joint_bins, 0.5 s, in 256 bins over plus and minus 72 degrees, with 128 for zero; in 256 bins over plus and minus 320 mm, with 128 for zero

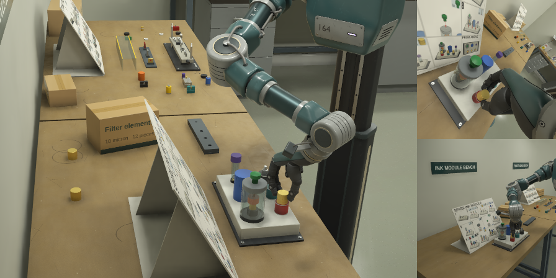R joints 65 -3 -98 77 -107 115 12, 403 76 88, 1 0 -100, -27 -96 0, 22, tips 10 29 124, 25 65 125, 7 67 125, -10 42 56, -22 42 51. Torso joints 840. Base. Camera 1502 671 803, -72 -54 -43, -61 79 5

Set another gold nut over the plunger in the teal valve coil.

139 135 125 143 141 128 135 84 130 126 128 128 130 128 128 129 128 128 127 130 128 127 130 128 128 128 128
